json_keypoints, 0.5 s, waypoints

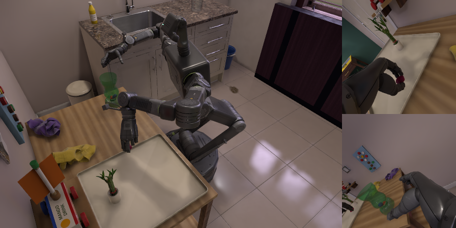R 432 -261 153, 17 95 -27, 98 -17 3, 96, tips 15 -12 123, 21 104 125, 4 107 125, -13 107 122, -28 103 103. L 468 363 69, 2 5 -100, -27 -96 -5, 18, tips 15 -30 124, 23 -63 125, 6 -64 125, -10 -42 56, -22 -42 51. Base. Camera 499 1083 921, -23 -69 -68, -95 32 0
{"right": {"points": [410.9, -374.9, 185.5, 374.7, -251.3, 151.2, 488.9, -271.4, 154.5], "thumb": [14.7, -12.1, 122.9], "index": [20.6, 104.4, 124.7], "middle": [4.1, 106.8, 125.0], "ring": [-12.7, 107.1, 121.6], "little": [-27.9, 102.9, 103.1]}, "left": {"points": [465.6, 357.0, 188.9, 462.6, 344.2, 68.1, 473.1, 381.0, 70.0], "thumb": [15.2, -30.4, 124.2], "index": [23.4, -63.1, 125.5], "middle": [6.5, -64.4, 124.8], "ring": [-10.3, -42.0, 56.2], "little": [-21.9, -42.1, 51.3]}, "base": [0.0, 0.0, 0.000]}

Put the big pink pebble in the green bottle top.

{"right": {"points": [411.2, -376.1, 185.1, 374.9, -252.5, 150.8, 489.1, -272.5, 153.9], "thumb": [14.7, -12.2, 122.9], "index": [20.5, 106.0, 124.8], "middle": [4.2, 106.8, 124.9], "ring": [-12.6, 106.5, 121.7], "little": [-28.2, 104.5, 103.0]}, "left": {"points": [472.7, 191.6, 292.4, 468.3, 185.0, 172.1, 479.5, 205.4, 172.8], "thumb": [16.1, -40.4, 121.8], "index": [22.9, -58.9, 124.5], "middle": [6.3, -58.8, 122.5], "ring": [-10.5, -42.2, 56.1], "little": [-21.2, -41.2, 52.0]}, "base": [0.0, -0.1, 0.000]}
